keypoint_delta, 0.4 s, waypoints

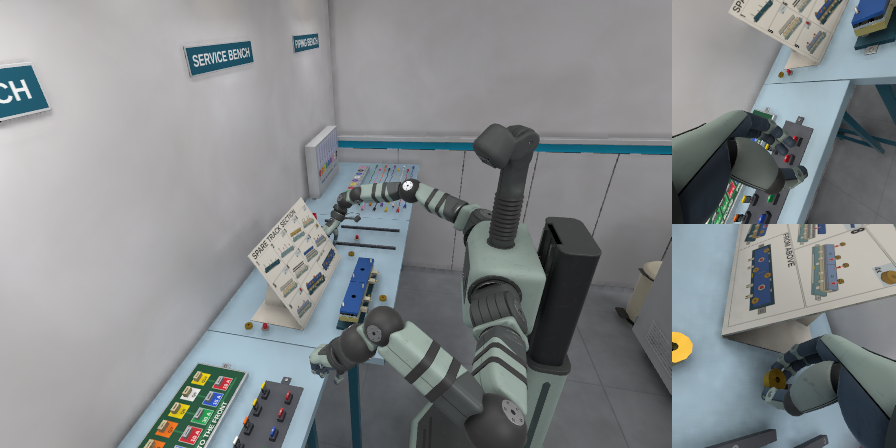R -70 817 1312, 0 100 1, -82 0 -57, 17, tips 13 24 104, 20 54 105, 5 52 105, -8 34 52. L -53 690 553, 0 100 0, 76 0 -65, 24, tips 13 -21 104, 19 -57 105, 5 -57 105, -8 -34 55. Base. Camera 842, -3 48 88, 100 6 0

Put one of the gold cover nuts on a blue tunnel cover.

R568454521482500496517500502t502523491i498487496m500489495r500500497 L501500500503499496496499502t500500500i500500500m500500499r500500500
